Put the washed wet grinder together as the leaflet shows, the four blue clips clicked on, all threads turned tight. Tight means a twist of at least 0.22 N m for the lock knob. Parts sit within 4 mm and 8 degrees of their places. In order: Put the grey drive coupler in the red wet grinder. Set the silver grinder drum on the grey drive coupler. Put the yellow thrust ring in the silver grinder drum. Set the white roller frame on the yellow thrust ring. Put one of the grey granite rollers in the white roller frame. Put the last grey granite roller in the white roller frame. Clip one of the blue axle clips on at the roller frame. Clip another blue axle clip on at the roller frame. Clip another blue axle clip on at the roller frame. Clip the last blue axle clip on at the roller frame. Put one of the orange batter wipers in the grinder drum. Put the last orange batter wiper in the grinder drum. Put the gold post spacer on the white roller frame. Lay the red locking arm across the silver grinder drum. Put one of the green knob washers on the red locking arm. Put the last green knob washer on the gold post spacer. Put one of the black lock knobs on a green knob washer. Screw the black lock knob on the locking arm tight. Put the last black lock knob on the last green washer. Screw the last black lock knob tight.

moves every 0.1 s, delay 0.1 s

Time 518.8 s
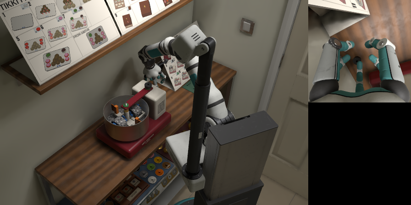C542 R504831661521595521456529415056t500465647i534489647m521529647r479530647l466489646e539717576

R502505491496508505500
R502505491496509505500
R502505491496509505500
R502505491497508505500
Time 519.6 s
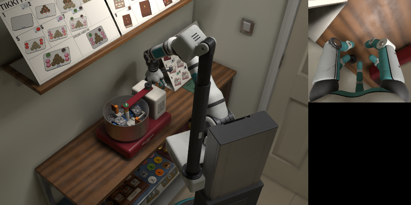C542 R505837653510599506432512427056t500465647i534489647m521529647r479529647l466489646e542716577

R494510490498507505500
R491509493498506504500
R488505501499506504500
R485502509499504503500
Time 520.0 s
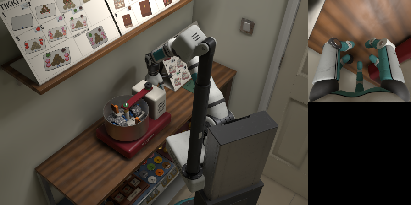C542 R502842648504600502424504435056t500465647i534489647m521529647r479529647l466489646e541717578

R483500514499502502500
R482499515
R483499514
R486499512
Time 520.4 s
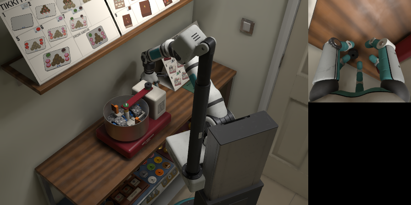C542 R494843654501600500421500439056t500465647i534489647m521529647r479529647l466489646e538723582

R490499509
R493499506
R497498503
hold
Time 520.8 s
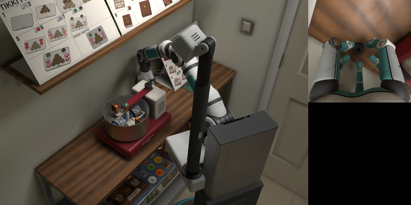C542 R489843658501600500421500439056t500465647i534489647m521529647r479529647l466489646e535728584

hold
hold
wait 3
R501507500
R501515500
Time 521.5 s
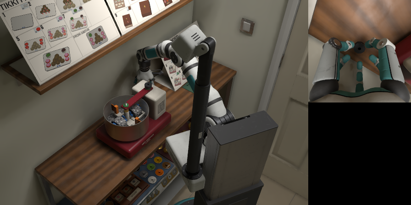C542 R488843658500600500421500439056t500465647i534489647m521529647r479529647l466489646e535728584

R501518500
R501516500
R501513499
R501508499
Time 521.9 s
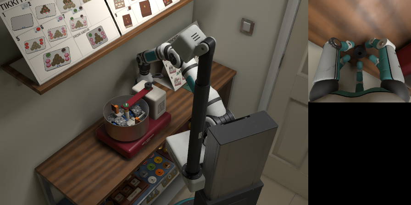C542 R488850659500600500421500439056t500465647i534489647m521529647r479529647l466489646e534732586

R501504499
hold
hold
hold
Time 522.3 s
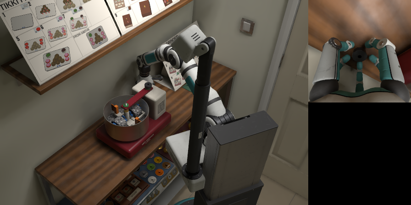C542 R488853658500600500421500439056t500465647i534489647m521529647r479529647l466489646e534733587

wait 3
Rt500504500i496501500m498497500r503496500l503501500
Rt500508500i493502500m496494500r505493500l506502500
Rt500511500i490503500m494492500r506491500l509503500
Rt500506500i495502500m497495500r504495500l510503500
Rt500505500i495502500m497495500r504495500l505502500
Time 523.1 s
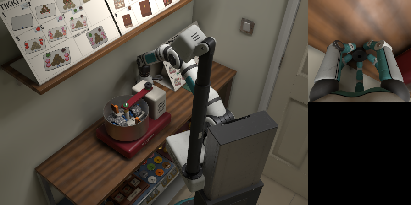C542 R488853658500600500421500439039t500474647i527491647m517523647r484522647l472491647e534733587

Rt500501499i498501499m499498499r501498499
Rt500506497i492502496m495494496r505493496l506502496
Rt500510495i487504494m492489494r508489493l512504494
Ri487504494m492489494r508488493l513504493
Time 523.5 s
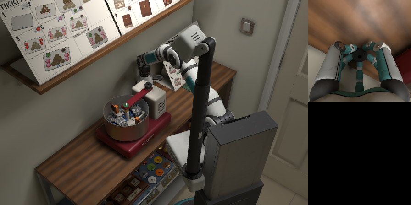C542 R488853658500600500421500439034t500476646i524492646m515521646r485520647l476492646e534733587

Rt500510496i487504494m492489494r509488493
Ri487504494l513505494
Rm491489494
Rt500510495
R502493499
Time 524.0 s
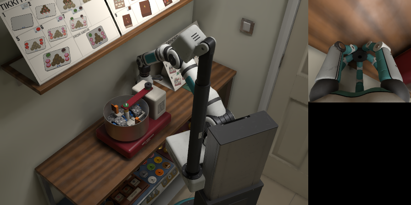C542 R488853658500600500421500439033t500477646i524492646m515520646r486520646l476492646e534733587

R502483499
R502472499500499500500
R503463498500497500500
R506456494500494500500
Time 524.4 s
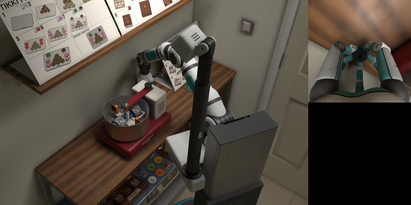C542 R488846658500600500421500439033t500477646i524492646m515520646r486520646l476492646e535729585

R511452488500491500500
R516451483500489500500t500510495i485504493m490488493r509487492l514504493
R520453480500487500500
R522455478500485500500t500512494i483505491m489487491r510485491l516505492
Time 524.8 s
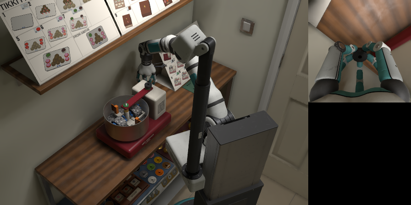C542 R491829655500600501428501431033t500477646i524493646m515520646r486520646l476492646e541716576

R523456476499484500500t500513493i481505490m488485490r512484490l518506491
R522457473499484500500t500514493m487484490r512483489l518507490
R520459470499483499500m487485490
R516460466499482499500
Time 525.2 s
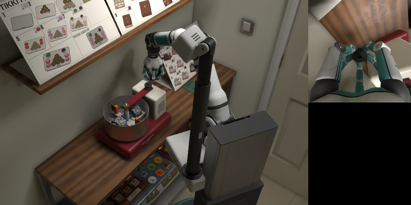C542 R500809645499600501445500416032t500477646i523493646m515520646r486520646l477492646e550703563

R511462463500481500500
R506466460500480500500
R500469456499479499500
R492475454499478499500
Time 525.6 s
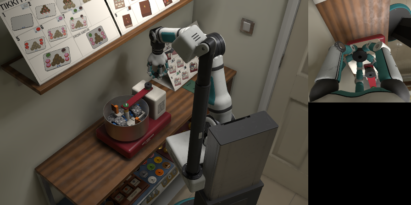C542 R506791627500600501475501403032t500477646i523493646m515520646r486520646l477492646e559694546

R484483453499477500500
R477490454499476500500
R472496456499475500500
R469500458499475500500
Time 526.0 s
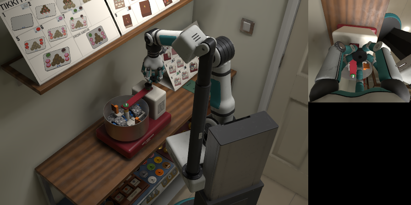C542 R499783607500600501509501400032t500477646i523493646m515520646r486520646l477492646e564690534

R466500460499475500500
R464501462499475501500
R462503465500476501500
R465504469500479501500
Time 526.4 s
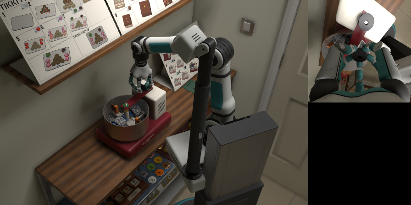C542 R484784589500600500546500411032t500477646i523493646m515520646r486520646l477492646e563690531

R470505474499483500500
R477506481499488501500
R484505486500492501500t500512494i484503492m489487492r511486491l515506492
R490504490500495501500t500510495i485503493m490489493r510488492l513505493
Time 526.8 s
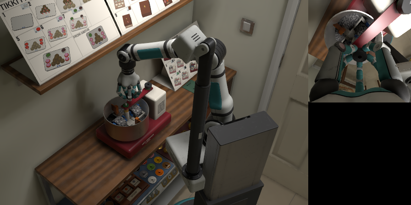C542 R470786578500600500568500427032t500477646i523493646m515520646r486520646l477492646e556692532

R493503494499497501500i486502494m491490494r509488493l512505494
R496501497
hold
R501499499
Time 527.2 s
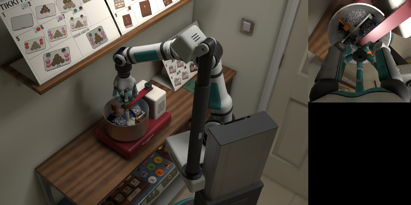C542 R466788575500600500572500431032t500477646i523492646m515520646r486520646l476492646e554692532

hold
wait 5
R502500500501499500500
R502501500
R501502500500500500500
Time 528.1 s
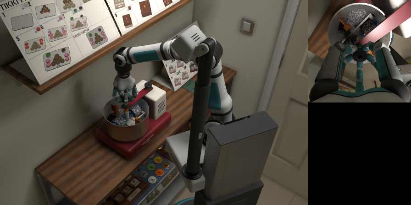C542 R466788575500600500572501431032t500477646i523492646m515520646r486520646l476492646e554692532

R501503500
R501503500
R502503499
R502504499
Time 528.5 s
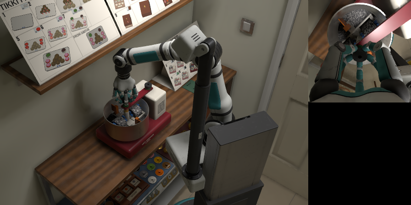C542 R466789575500600500572501431032t500477646i523492646m515520646r486520646l476492646e553692533

R501504499
R501503500
R502503500
R502503500
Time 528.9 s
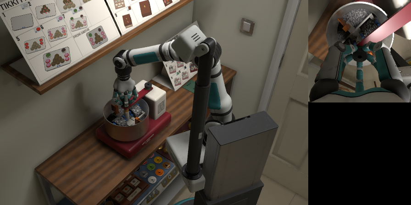C542 R466791574500600500572500431032t500477646i523492646m515520646r486520646l476492646e553693533

R501502499
hold
R502500500m490491494l513505494
hold
Ri485503492m489490493r510487492l514505493
R501500500500503500500t499512494i483504491m488488492r511486491l516506492
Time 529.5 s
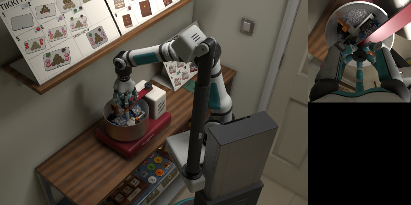C542 R466793575500600500572501431032t500477646i523492646m515520646r486520646l476492646e552693533

R501501500500509500500t499513493i482504490m487486491r512484490l517507491
R501501500500517500500m487487491
R502501500500525500500t499512494i482504491l517506491
R501501500500535500500
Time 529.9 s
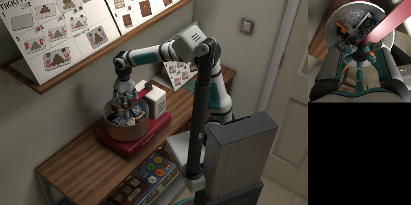C542 R466793575500600500565501424032t500477646i523493646m515520646r486520646l476492646e552693533

R501501499500545500500
R501501499500550500500
R501501500500552500500
R501501500500552500500
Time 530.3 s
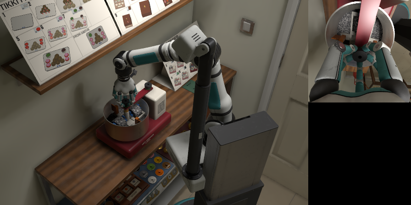C542 R466793575500600500504500400032t500477646i523493646m515520646r486520646l476492646e552693533

R501501499500552501500
R501501499500553501500
R501501500500553500500
R500501500500552500500
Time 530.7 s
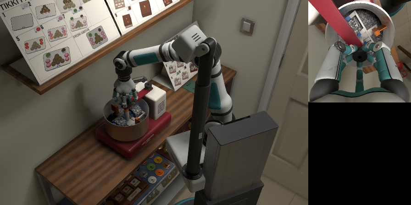C542 R467793575500600501432500427032t500477646i523493646m515520646r486520646l476492646e552693533

R500501500500552500500
R500501500500552501500t499513494m487487491l517507491
R500501500500552501500
R500501500500553501500
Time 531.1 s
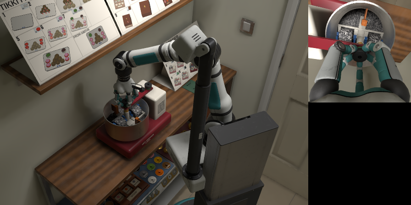C542 R467793574500600501400500496032t500477646i523492646m515520646r486520646l476492646e552693533

R500501500500553500500
R500501501500552501500
R501501501500552501500
R501501501500552501500
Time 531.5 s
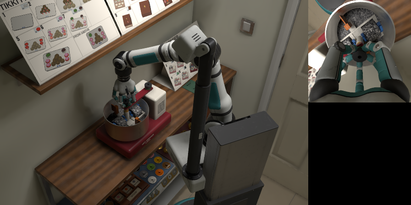C542 R467793574500600501427500568032t500477646i523492646m515520646r486519646l476492646e552693533

R500501501500552501500
R501501501500553501500
R501501501500553500500t499513494i483504492l516506492
R501501501500552500500
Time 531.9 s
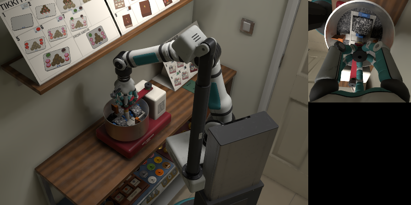C542 R466793574500600500497500600032t500477646i523492646m515520646r486520646l476492646e552693533

R501500501500552501500
R501500501500552501500
R501501501500552500500t499513494m488488492r511485491
R501500501500552500500
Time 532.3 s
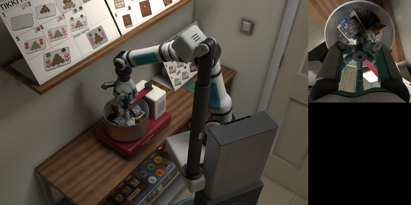C542 R466793574500600500561500579032t500477646i523492646m515520646r486520646l476492646e552693533

R501500501500552500500
R502500500501552500500
R502500500501545500500t499512494i484503492m488489492r511486491l515506492
R502500500500526500500t499512494
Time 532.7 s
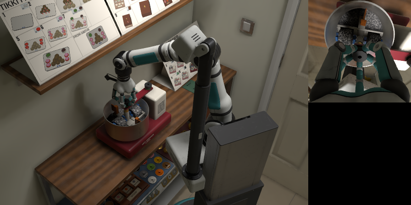C542 R466793574500600500600500502032t500477646i523492646m515520646r486520646l476492646e552693533

Rt499512494m488489493l516506492
R502500500500501500500t499512494
Rt499512494
Rt499508496i490502495m492493495r507490494l511504495
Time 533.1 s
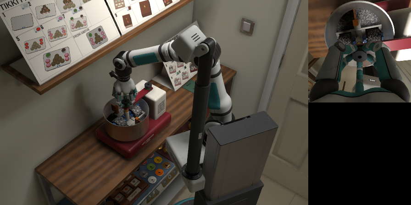C542 R466793574500600500598500479033t500477646i523492646m515520646r486520646l476492646e552693533

R501501500500499500500t500502499i497501499m498498499r502498499l503501499
Rt500499500i501500500m500501500r500501500l499500500
R502501500500498500500
R502501500500497500500t500499500m500501500r500501500
R501501500500494500500t500499500i501499500m501501500r500501500l499500500
R501501500500486500500t500496500i503498500m502503500r498503500l497499500
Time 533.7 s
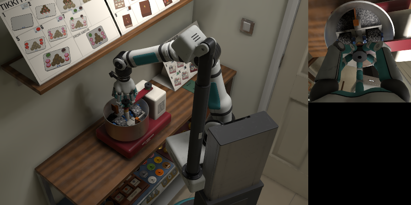C542 R466793575500600500598500482036t500475646i525492646m516522646r485521647l474491646e552693533

R501500500500470500500t500493500i506497500m503504500r496505500l494498500
R502499500500456500500t500495500i505498500
R502499500500450500500t500497500i503500500r498502500l497499500
R501499499500449500500l500500501
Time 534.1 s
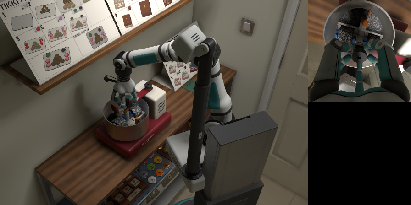C542 R466794575500600500597500523046t500469646i529490646m518525646r482525647l470490646e552693533

R501499499500449500500
R501499500500449500500
R501499500500449500500
R501499500500449500500
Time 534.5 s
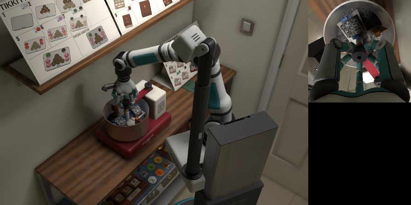C542 R466794575500600500544500590048t500468646i530490646m519526646r481526647l469490647e552693533

R502499499500449500500
R502499499500449500500
R501499500500449500500
R501499500500449500500
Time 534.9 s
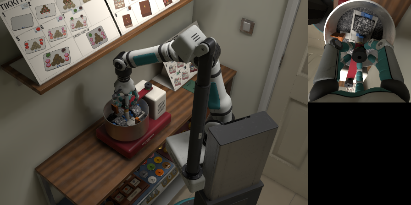C542 R466794574500600500468500595048t500468646i530490646m519526646r481526647l470490647e552693533

R501499500500450500500
R502499500500450500500
R502499500500449500500
R501499499500449500500
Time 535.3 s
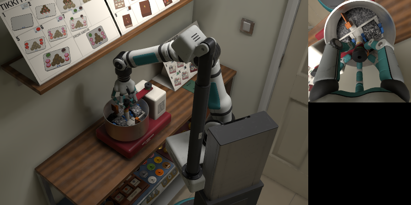C542 R466794575500600500416500554048t500468646i530490646m519526646r481526647l470490647e552693533

R501499499500449500500
R501499499500449500500
R502499500500449500500
R502499500501449500500
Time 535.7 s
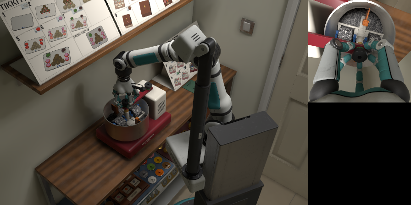C542 R466794574500600500405500470048t500468646i530490646m519526646r481526647l470490647e552693533

R501499500501449500500
R501499499500450500500
R501499499500450500500
R502499500500449500500
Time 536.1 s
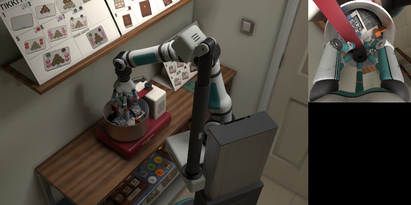C542 R466794575500600500444500417048t500468646i530490646m519526646r481526647l470490647e552693533

R502499500500449500500
R501499500500449500500
R501499499501449500500
R501499499501449500500
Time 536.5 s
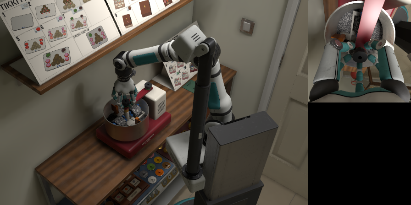C542 R466794575500600500528500404048t500468646i530490646m519526646r481526647l470490647e552693533

R502499500500451500500
R502499500500467500500
R501499500500487500500
hold
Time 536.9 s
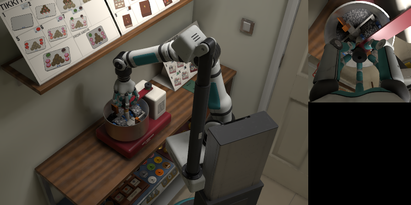C542 R466794575500600501577500436048t500468646i530490646m519526646r481526647l470490647e552693533

hold
R502499499500501500500r501499500l502501499
R502499499500502500500t500504500i497501500m498497500r503496500l505502499
R502499500500504501500i496501500
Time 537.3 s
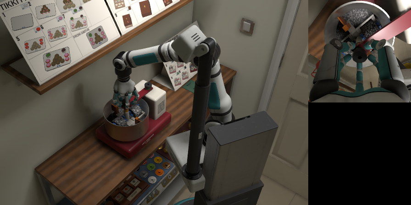C542 R466794575500600500577500436047t500468646i530490646m519526646r481525647l471490647e552693533

R501499500500508501500t500504500m498497500r503496500l504502500
R501499500500524500500t500504500i496501500m498497500r503496500l504501500
R501499499500542500500t500504500i496501500m498497500
R501499500500550500500i496501500m498497500r501499499l500499500
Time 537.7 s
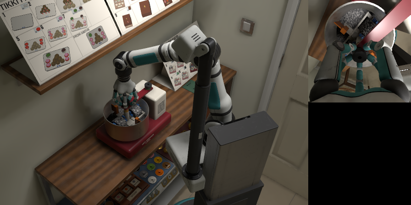C542 R466794575500600500556500417037t500474646i526492646m516522646r485521647l475492647e552693533

R502499500500551500500t500502499i497501499m498497499r503496498l504501498
R501500500500551500500t500507496i490503495m492491494r507489494l512504494
R501499500500551501500t500512494i483506491m488485490r512483490l519506490
R501499500500551501500t500513493i482506490m487484489r512482489l519506490
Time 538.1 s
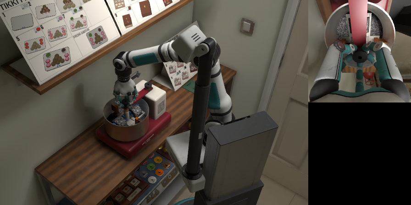C542 R466794575500600500482500402034t500476646i524492646m516520646r486520646l477492646e552693533

R501498500500551500500l518507490
R501498500500552500500
R501498500500552500500t500512494m486486490
R501498499500551501500
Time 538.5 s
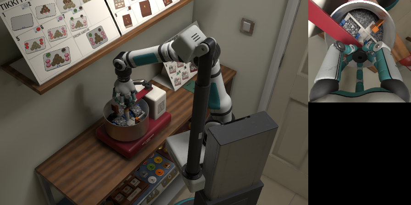C542 R466794575500600500418500443033t500476645i523492645m516520646r487520646l478492645e552693533

R501498500500551501500
R501498500500551500500
R501498500500551500500
R501498500500551501500
